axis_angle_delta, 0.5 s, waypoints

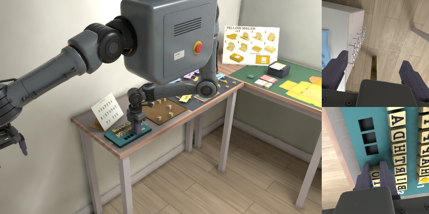R 291 -74 31, 0 0 -100, 100 0 0, 18. L 337 526 185, 0 0 -100, 0 -100 0, 94. Base. Camera -710 743 977, 60 -60 -53, -71 -71 0

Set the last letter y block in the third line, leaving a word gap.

right position: 0.0 0.0 0.6; rotation: -0.04 -0.28 0.96 0.1; gripper: 2.9
left position: 0.0 0.0 0.0
base: 0.0 0.0 0.0
